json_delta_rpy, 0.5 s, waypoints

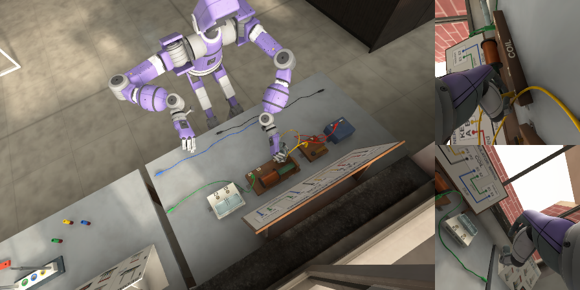R 547 -364 243, 50 -41 -77, 87 17 47, 13, tips 17 27 107, 17 67 108, 6 43 74, -10 40 66. L 733 60 43, 72 50 -47, -57 82 -1, 0, tips 16 -36 105, 18 -57 108, 6 -45 62, -10 -43 56. Base. Camera 1053 -364 1158, -45 12 -88, 46 88 -12

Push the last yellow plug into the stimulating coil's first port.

{"right": {"position": {"x": 0.4, "y": -0.3, "z": 0.0}, "thumb": {"thumb_x": -0.1, "thumb_y": -0.2, "thumb_z": -0.1}, "index": {"index_x": 0.0, "index_y": -1.0, "index_z": 0.0}, "middle": {"middle_x": -0.1, "middle_y": 0.1, "middle_z": 0.2}, "ring": {"ring_x": 0.0, "ring_y": 0.0, "ring_z": -0.2}}, "left": {"position": {"x": 0.5, "y": -0.6, "z": 3.2}, "rotation": {"roll": 0.3, "pitch": 0.0, "yaw": 0.0}, "thumb": {"thumb_x": 3.2, "thumb_y": -15.1, "thumb_z": -9.0}, "index": {"index_x": 3.5, "index_y": 15.7, "index_z": -9.7}, "middle": {"middle_x": 0.0, "middle_y": 0.0, "middle_z": 0.4}, "ring": {"ring_x": 0.0, "ring_y": 0.8, "ring_z": 0.8}}, "base": {"forward": 0.0, "left": 0.2, "turn_left": 0.0}}
